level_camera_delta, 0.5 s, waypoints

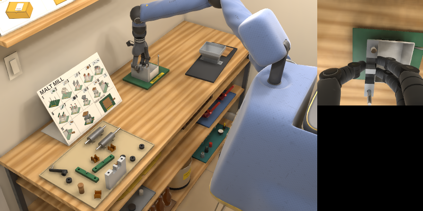R -96 1206 1847, 0 100 2, 54 -2 84, 17, tips 0 -20 175, 15 20 178, -15 20 178. Base. Camera 1297, 0 63 78, 100 -1 0

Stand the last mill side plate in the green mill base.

R500501500500501499515t500492501i500506500m500507500 B500501500
